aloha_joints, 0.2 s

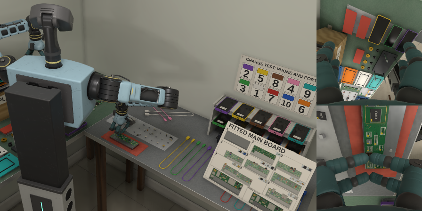R joints 63 57 -102 120 -122 64 92, 344 -178 882, 3 8 -100, -94 35 0, 0, tips 19 -8 109, 19 8 109, -19 7 109, -19 -7 109. L joints 116 73 -102 113 102 -98 130, 418 320 1177, 0 0 -100, 0 -100 0, 112, tips 19 66 131, 19 -66 131, -19 -66 131, -19 66 131. Torso joints 820. Base. Camera -1015 -670 1982, 83 18 -53, 25 -96 7
[2.018, 1.279, -1.787, 1.973, 1.773, -1.716, 2.267, 1.00, 0.019, 0.066, 0.131, 0.019, -0.066, 0.131, -0.019, -0.066, 0.131, -0.019, 0.066, 0.131, 1.103, 0.997, -1.785, 2.099, -2.134, 1.116, 1.597, 0.00, 0.019, -0.008, 0.109, 0.019, 0.008, 0.109, -0.019, 0.007, 0.109, -0.019, -0.007, 0.109, 0.820, 0.000, 0.000, 0.000]

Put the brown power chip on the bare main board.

[2.018, 1.278, -1.787, 1.973, 1.773, -1.716, 2.267, 1.00, 0.019, 0.066, 0.131, 0.019, -0.066, 0.131, -0.019, -0.066, 0.131, -0.019, 0.066, 0.131, 1.083, 0.980, -1.791, 2.071, -2.152, 1.097, 1.600, 0.00, 0.019, -0.007, 0.108, 0.019, 0.007, 0.108, -0.019, 0.007, 0.108, -0.019, -0.007, 0.108, 0.820, 0.000, 0.000, 0.000]
